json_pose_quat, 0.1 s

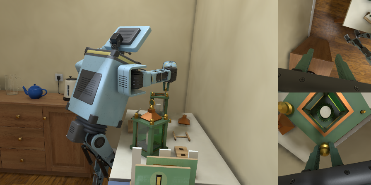R 614 -56 233, 0 0 -100, -24 97 0, 24. L 469 401 390, 0 0 -100, -70 -72 0, 55. Base. Camera -795 -1133 622, 69 69 -24, 71 -70 5
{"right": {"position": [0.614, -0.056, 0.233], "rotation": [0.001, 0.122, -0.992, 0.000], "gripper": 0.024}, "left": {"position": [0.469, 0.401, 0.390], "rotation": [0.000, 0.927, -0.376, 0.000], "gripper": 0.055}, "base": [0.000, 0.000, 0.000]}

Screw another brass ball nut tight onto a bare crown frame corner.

{"right": {"position": [0.615, -0.057, 0.230], "gripper": 0.000}, "left": {"position": [0.468, 0.401, 0.390]}}
